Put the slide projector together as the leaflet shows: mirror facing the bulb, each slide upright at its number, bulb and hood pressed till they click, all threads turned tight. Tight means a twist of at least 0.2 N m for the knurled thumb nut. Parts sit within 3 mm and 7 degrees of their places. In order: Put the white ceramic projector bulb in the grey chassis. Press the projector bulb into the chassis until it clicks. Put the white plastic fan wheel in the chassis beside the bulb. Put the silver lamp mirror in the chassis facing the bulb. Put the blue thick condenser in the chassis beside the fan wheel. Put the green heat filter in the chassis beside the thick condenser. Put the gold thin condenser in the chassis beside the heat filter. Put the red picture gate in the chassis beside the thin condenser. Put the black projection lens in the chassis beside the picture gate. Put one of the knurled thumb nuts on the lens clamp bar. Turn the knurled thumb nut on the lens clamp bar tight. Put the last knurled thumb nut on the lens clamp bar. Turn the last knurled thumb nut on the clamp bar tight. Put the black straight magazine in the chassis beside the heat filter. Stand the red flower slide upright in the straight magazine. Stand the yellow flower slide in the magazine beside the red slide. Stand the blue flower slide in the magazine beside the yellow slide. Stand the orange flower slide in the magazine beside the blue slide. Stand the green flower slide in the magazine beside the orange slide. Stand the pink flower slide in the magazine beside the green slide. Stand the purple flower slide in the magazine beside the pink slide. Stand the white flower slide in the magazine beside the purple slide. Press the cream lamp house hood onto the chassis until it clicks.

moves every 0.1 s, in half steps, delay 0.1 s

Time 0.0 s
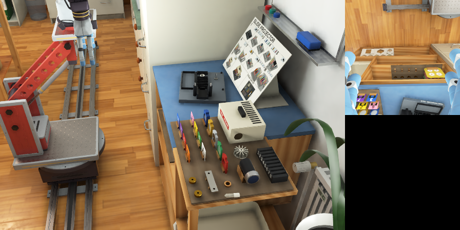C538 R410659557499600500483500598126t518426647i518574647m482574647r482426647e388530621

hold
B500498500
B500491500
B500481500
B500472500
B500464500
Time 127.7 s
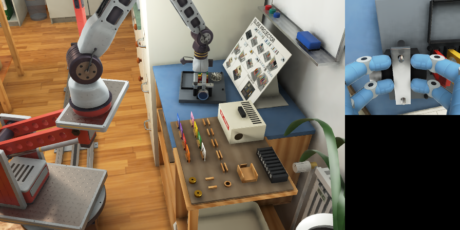C538 R527712579500600500508500600024t518478629i518519630m482519630r482480630e473575559

Rr500498501
Rm500502501
R500482498i500501500
R499460494
R498452464
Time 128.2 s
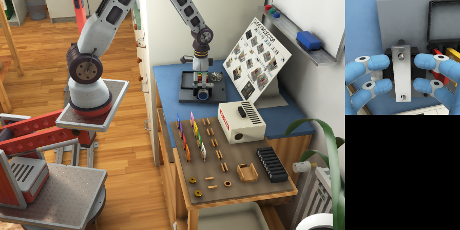C538 R527709579500600500508499600030t518477630i518523631m482522631r482477631e472574559

R497460426500496500500
R493478390500494500500
R490500372500494500500
R491512364498494500500
R491512364498492500500
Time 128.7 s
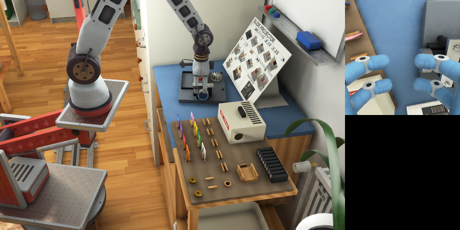C538 R525703554500600501504499600030t518477630i518523631m482523631r482477631e466568546

R491512362498492500500
R491512362498494500500
R491512362498494498500
R491512362498492498500
R491514364498492500500
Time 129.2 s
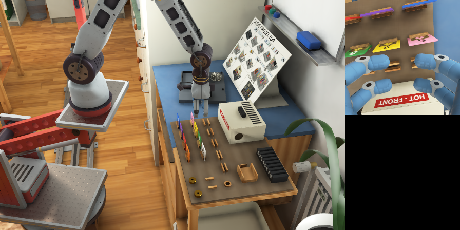C538 R522707513501600501497499600030t518477630i518523631m482523631r482477631e466569525

R493514363498494500500
R493512361498494500500
R491514362498492500500
R493514361496492501500
R493512361496494501500
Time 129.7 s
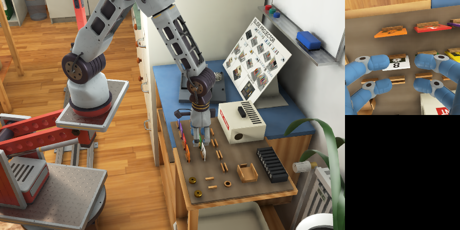C538 R520710480500600501491499600030t518477630i518523631m482523631r482477631e468573509

R491512364498494500500
R491514364498492500500
R492516368498494500500
R493516378498494500500
R495524412
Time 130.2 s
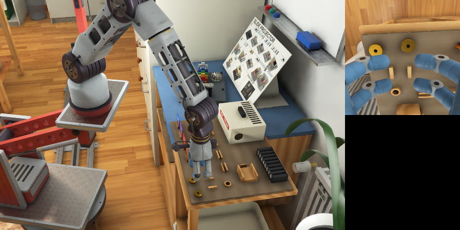C538 R517714443500600501485499599030t518477630i518523631m482523631r482477631e468583489

R497536452
R499530482498498498500
hold
hold
R500514502t500501500i500499500m500499500r500501500
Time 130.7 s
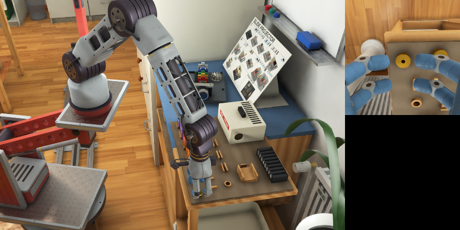C538 R517719434500600500482500598030t518477630i518523631m482523631r482477631e469590480

R500528502t500505500i500496500m500496500r500504500
R500534502500502502500t500505500i500495500m500495500r500505500
R500530500t500504500i500495500r500505500
R500530500t500499500i500498499m500498499r500502499
R500528500t500501499i500496498m500495498r500504498
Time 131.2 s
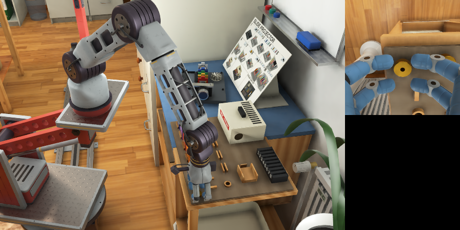C538 R517727434500600500483500599020t518482630i518518630m482518630r482482630e472594478

R500516502t500501500i500499500m500499500r500501500
Rt500501500i500498500m500499500r500502500
Rt500502499i500495499m500496499r500504499
Rt500501501i500501501m500501501r500499501
Rt500501501i500500501m500500501r500500501
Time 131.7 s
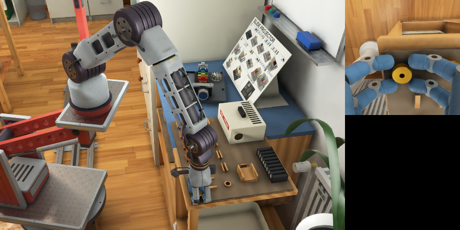C538 R517729434500600500483500599015t518483630i518515630m482515630r482485630e473595478

Rt500504501i500498501m500497501r500503501
Rt500505500i500495500
Rt500505500i500495500m500495500r500505500
Rt500504500i500495500m500495500r500505500
Rt500504500i500495500m500495500r500505500
Rt500504500i500495500m500495500r500505500
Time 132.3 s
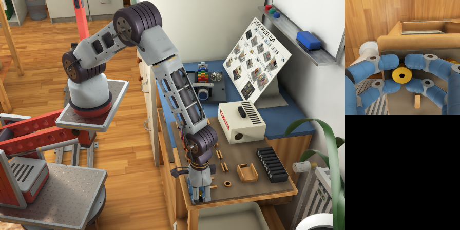C538 R517729434500600500483500599005t518489631i518510630m482510631r482490630e473595478

Rt500504500i500495500m500495500r500505500
Rt500504500i500501500
Rt500502499i500496498m500496498r500504498
Rt500504497i500492496m500493496r500508496
Rt500505496i500489494m500490494r500510494
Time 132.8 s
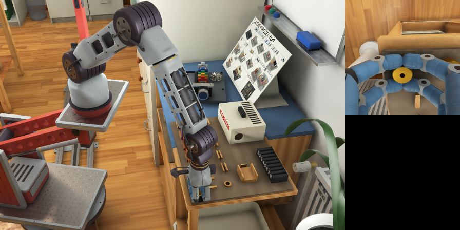C538 R517729434500600500483500599000t518494631i518508631m482506632r482493632e473595478

hold
hold
R500476500
R500452502
R502432516500496500500
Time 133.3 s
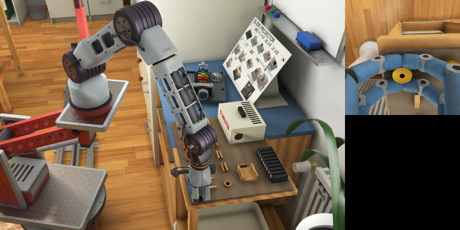C538 R517726434500600500483500599000t518494630i518505630m482505631r482494631e471592479

R506428538500490500500
R512442575500482500500
R517466611500474500500
R522480630500470500500
R521484634500468500500
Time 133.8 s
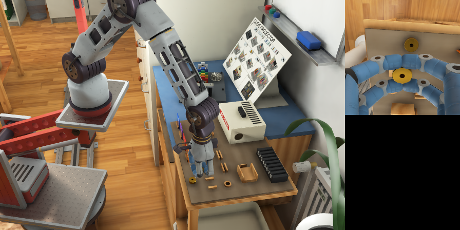C538 R519713450500600499471501596000t518494630i518505630m482505631r482494631e469582491

R521488636502468500500
R521486636502468500500
R521486634502468502500
R521488634502468502500
R521488636502468500500
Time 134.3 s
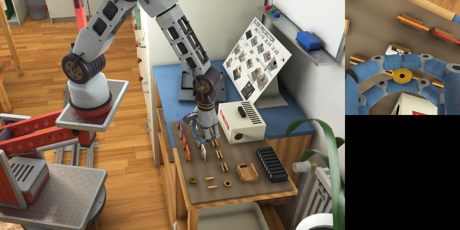C538 R525709486500600499444500583000t518494630i518505630m482505631r482494631e470574511

R521486636500468500500
R521486634500468500500
R521488634502468500500
R521488636502468500500
R521488636502468500500
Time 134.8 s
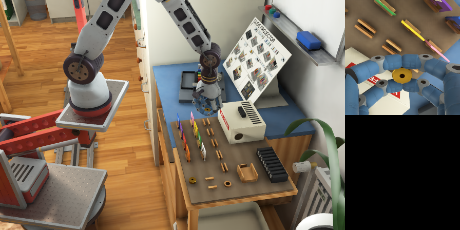C538 R531705526500600499420501560000t518494630i518505630m482505631r482494631e471570534

R521488636502468500500
R521486634502468500500
R521488634502468500500
R522488630502468500500
R517498613502474502500
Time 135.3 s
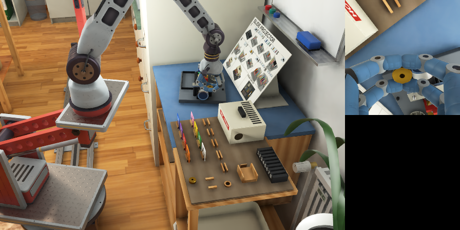C538 R537702563500600499406501533000t518494630i518505630m482505631r482494631e472573551

R513508585502480500500
R507516547502488500500
R503520518
R502518502
R500516498
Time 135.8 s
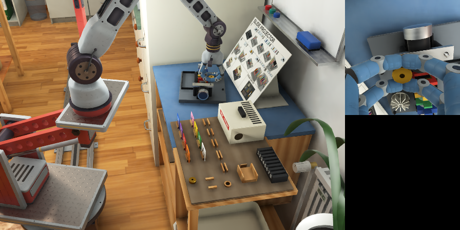C538 R540704578500600500402500521000t518494630i518505630m482505631r482494631e475576558

R500508498
hold
hold
hold
R500502500
R500506500500498500500
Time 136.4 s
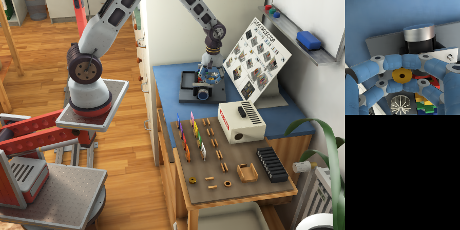C538 R540706578500600500402500521000t518494630i518505630m482505631r482494631e476577558

R500508500
R500510500
R498510500
R498510500
R500506500
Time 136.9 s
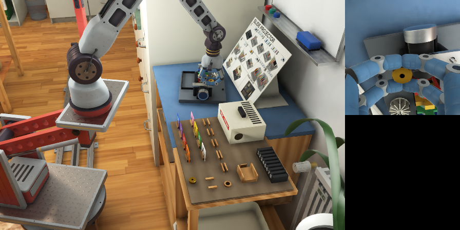C538 R539709578500600500402500520000t518494630i518505630m482505631r482494631e477578558

hold
R500502500
hold
Rt500503498i500494497m500493496r500507496
R500500500500526500500t500504497i500492496m500492495r500508495
R500500500500570500500t500505497m500491495r500509495
R500502500500602500500i500491495m500491494
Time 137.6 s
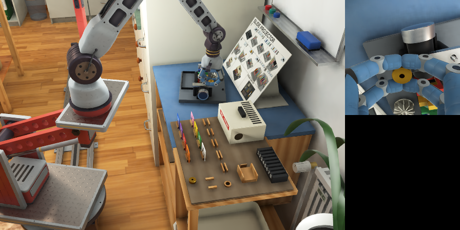C538 R540709578500600500406500534000t518494630i518505630m482505631r482494631e477578558

R500502500500614500500
R500500500500616502500
R500500500500616502500
R500500498500614502500
R500500500500614500500
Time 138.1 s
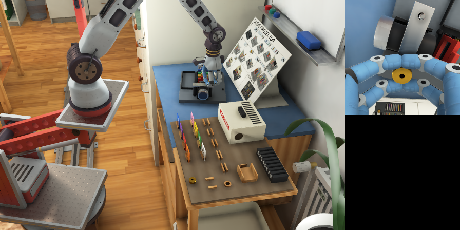C538 R540709578500600500483500599000t518494630i518505630m482505631r482494631e478578558

R500500500500616500500
R500500500500616500500
R500500498502614500500
R498500500502614500500
R498500500500616502500
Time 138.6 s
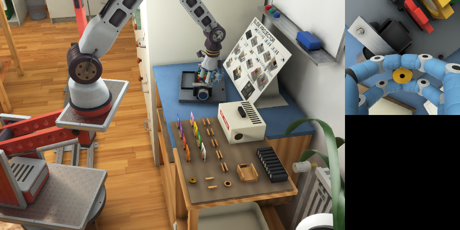C538 R540709578500600500578500563000t518494630i518505630m482506631r482494631e478578558

R500500500500616502500
R500500500500614500500
R498500500500614500500
R498500500500614500500
R500500500502616500500
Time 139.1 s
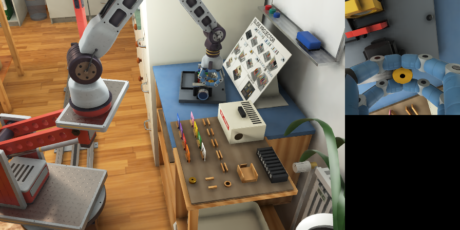C538 R540709578500600500592500462000t518494630i518505630m482506631r482494631e478578558

R500500500502616500500
R500500500500614500500
R498500500500614502500
R498498500500616502500
R500498500500616500500
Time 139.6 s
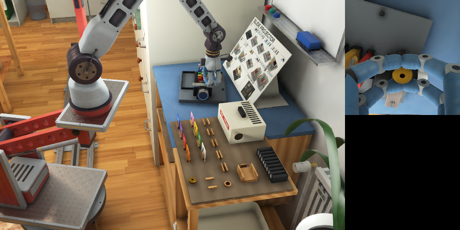C538 R540709578500600500511500401000t518494630i518505630m482506631r482494631e478578558

R500500500500614500500
R500500500500614500500
R500498500500616500500
R500498500500590500500
R500500500500544500500
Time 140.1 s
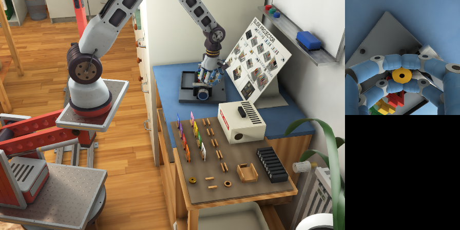C538 R540709578500600500416500446000t518493631i518505630m482506631r482494631e477578558

hold
hold
R500498500500454500500i500492495
R500498500500406500500t500502497i500496496m500495496r500505496
R500500500500388500500t500497499i500503499m500503498r500498498
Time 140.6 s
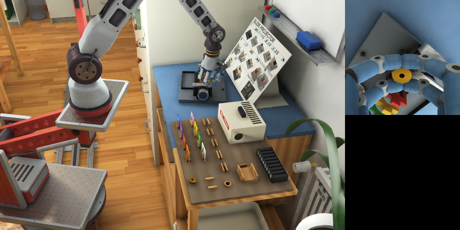C538 R540709578500600500434500425000t518494630i518505630m482506631r482494631e477578558

R500500500500388500500t500493500i500508500m500508500r500493500
R500500500500388498500t500493501i500508501r500493500
R500500500500388498500t500495501i500507501m500506501r500494501
R500500500500386500500i500503500
R500500500500386500500i500501500
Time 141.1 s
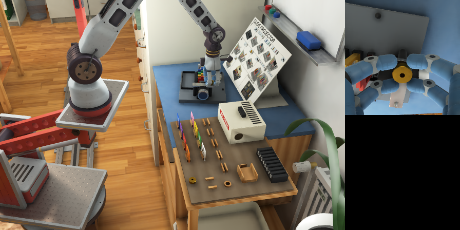C538 R540709578500600500522500403012t518486631i518514631m482513631r482487631e477578558

R500500500500388500500
R500500500500388498500
R500500500500388498500
R500500500500388500500
R500500500500388500500
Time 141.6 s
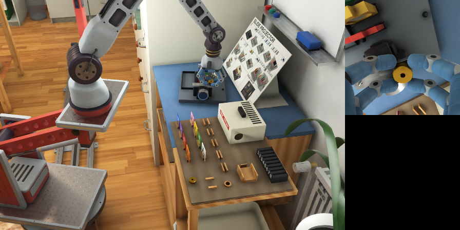C538 R540709578500600500598500481013t519486631i518514631m482514631r482486631e478578558

R500500500500388500500
R500500500500386498500
R500500500500386498500
R500498500500388500500
R500500500498388500500
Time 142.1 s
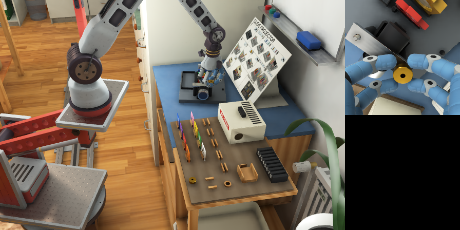C538 R539709578500600500573500569013t518486631i518514631m482514631r482486631e477578558

R500502500500388498500
R500500500500388498500
R500500500500388500500
R500500500500388500500
R500500500500388500500
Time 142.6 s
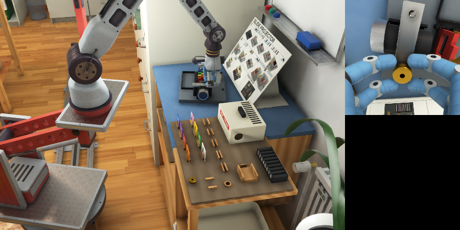C538 R540709578500600500467500595013t518486631i518514631m482514631r482486631e478578558

R500500500500386498500
R500500500500386498500
R500500500498388498500
R500500500498388498500
R500500500500396500500
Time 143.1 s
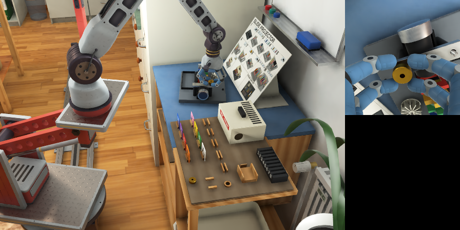C538 R540709578500600500404500529013t518486631i518514631m482514631r482486631e477578558

R500500500500434500500
R500500500500476500500
hold
hold
R500500500500506500500t500502500i500498500m500498500r500502500
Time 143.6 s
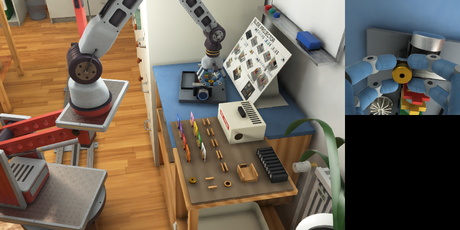C538 R540709578500600500401500489013t519486631i518514631m482514631r482486631e477578558

R500500500500512500500t500506500i500495500m500495500r500505500
R500500500500514500500i500495500r500505500
R500500500500514500500t500504500i500495500m500495500r500505500
R500500500500514500500t500504500i500495500m500495500r500505500
R500500500500522500500i500495500m500495500r500505500
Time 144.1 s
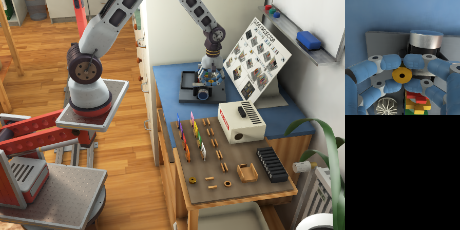C538 R540709578500600500400500500002t519491631i518509631m482509631r482491631e477578558

R500500500500556500500t500504500m500496500
R500500500500594500500t500502499i500496498m500496498r500504498
R500500500500614502500t500504496i500493495m500492495r500508495
R500500500500618502500t500506496i500490494m500490494r500510494
R500500500500618500500t500506496
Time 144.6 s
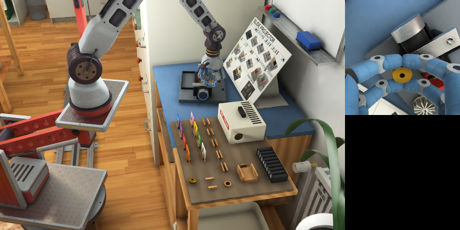C538 R540709578500600500425500566000t519494631i518506630m482506631r482494631e477578558

R500500500500618500500
R500500500500618500500
R500500500500618500500
R500500500502618500500
R500500498502618502500
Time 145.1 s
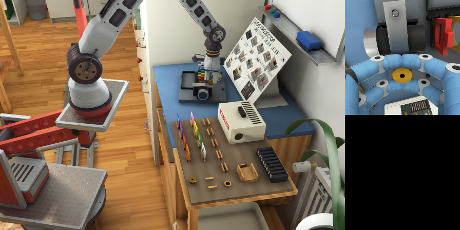C538 R540709578500600499525501597000t519494631i518505630m482506631r482495631e478578559

R500500498500620502500
R500500500500620500500
R500500500500618500500
R500500500500618500500
R500500500500618502500
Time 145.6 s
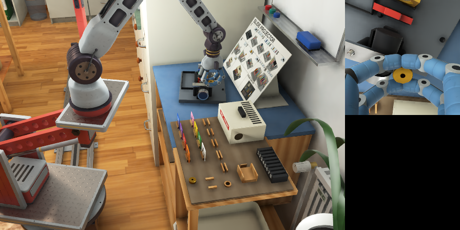C538 R540710578500600500599500510000t519494631i518505630m482506631r482495631e478578558

R500500500502618500500
R500500500502618500500
R500498500500618500500
R500500498500618502500
R500500500500618502500
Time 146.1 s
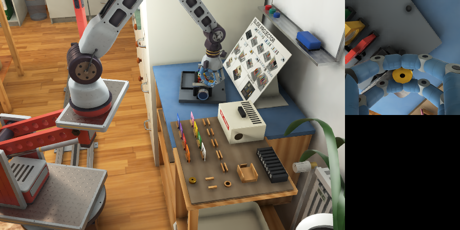C538 R540709578500600500555500416000t519494631i518505630m482506631r482495631e478578558

R500500500500618500500
R500500500500618500500
R500500500500618500500
R500500500500618500500
R500500500500618500500
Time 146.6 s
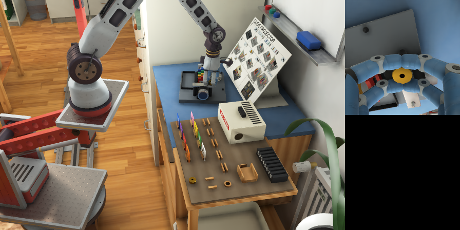C538 R540710578500600500460500408000t519494631i518505630m482506631r482495631e478578558

R500500500500610502500
R500500500500570502500
R500500500500526500500
hold
hold
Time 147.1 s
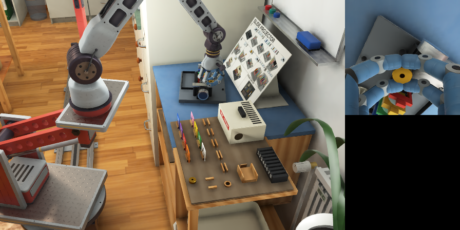C538 R540710578500600500413500450000t519494631i518505630m482506631r482495631e478578558

R500500500500454500500
R500500500500406500500t500502498i500496497m500495497r500505497
R500500500500388500500t500497499i500503499m500502499r500497499
R500500500500388498500t500493500i500508500m500507500r500492500
R500500498500388498500t500493501i500508501m500508500r500492500
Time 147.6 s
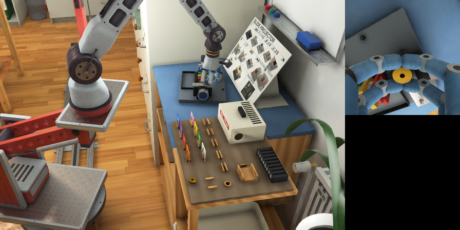C538 R540710578500600500461500408000t519492630i518507630m482507630r482493631e478578558

R500498500500388500500t500495501i500507501
R500500500500388500500i500503500
R500500500500386500500
R500500500500386500500
R500500500500388498500
